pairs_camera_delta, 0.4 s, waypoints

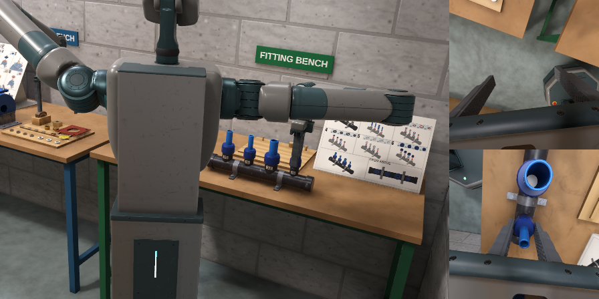R 261 43 1672, -8 93 35, 37 -30 88, 41. L -661 -160 1806, -8 93 35, 99 5 9, 128. Base. Camera 717, 8 -93 -35

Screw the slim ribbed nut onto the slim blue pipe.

R: position x=+0 y=+0 z=+0 rotation rx=-0.7 ry=+7.3 rz=+2.8 grip=-10 | L: position x=+0 y=+0 z=+0 | base forward=+0 left=+0 turn_left=+0.0
